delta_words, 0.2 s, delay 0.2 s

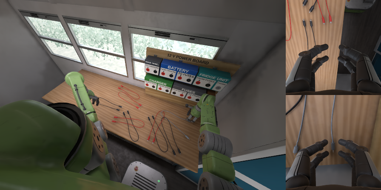R 397 757 392, -8 100 4, 45 0 89, 26, tips 18 -21 147, 18 21 147, -18 21 147, -18 -21 147. L -364 597 401, 0 100 0, -38 0 -92, 26, tips 18 21 147, 18 -21 147, -18 -21 147, -18 21 147. Base. Camera 819, 0 76 65, 100 0 0

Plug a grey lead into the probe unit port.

R left 5 down 30 away 2 tipaway 0 close 1t500499500i500501500m500500500r500500500 L right 0 close 1t500499500i500500500m500500500r500500500 B500500500
